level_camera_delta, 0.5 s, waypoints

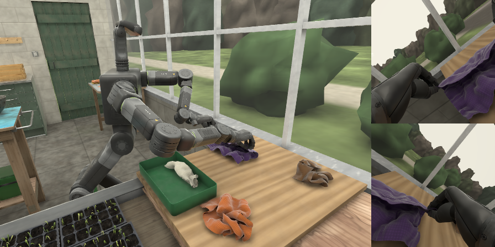R 286 519 998, 42 87 24, 77 -49 42, 0, tips 14 40 125, 22 52 126, 4 49 126, -13 47 121, -28 49 109. L 140 517 1210, 45 87 19, -80 49 -35, 0, tips 15 -41 125, 22 -53 126, 4 -52 125, -13 -47 122, -28 -49 109. Base. Camera 1379, -1 36 93, 100 4 0

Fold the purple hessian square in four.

R477533485506497488500t502512496i499493497m501495497r500500500 L474532482505500488501t501489496i499508497m500504498r501501500l500500500 B500500500
